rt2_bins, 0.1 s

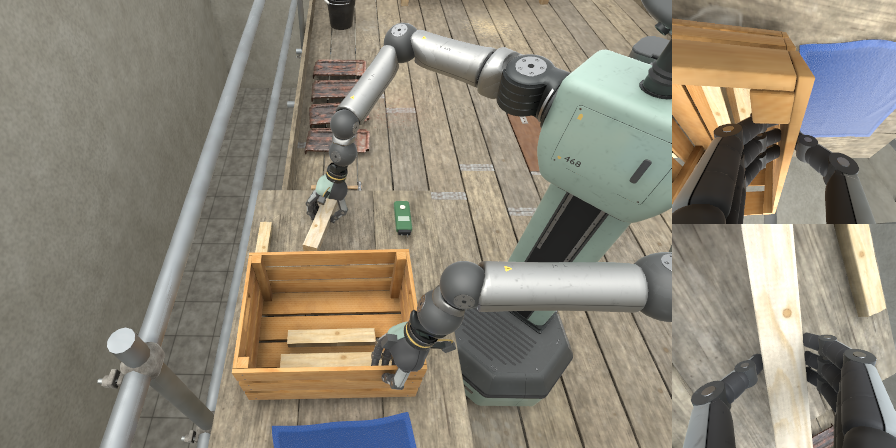R 441 -553 82, 28 -8 -96, 44 -88 20, 40, tips 0 -30 145, 23 27 146, 0 27 147, -23 27 147. L 695 -80 187, 30 -16 -94, 66 75 9, 4, tips 0 12 144, 23 -9 146, 0 -9 146, -23 -9 146. Camera 963 72 1039, -42 -47 -78, -72 69 -2

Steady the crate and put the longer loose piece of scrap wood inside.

0 128 129 135 128 128 130 204 128 128 128 128 128 128 128 128 128 128 128 128 128 128 128 128 128 128 255 128 128 128 128 128 128 128 128 128 128 128 128
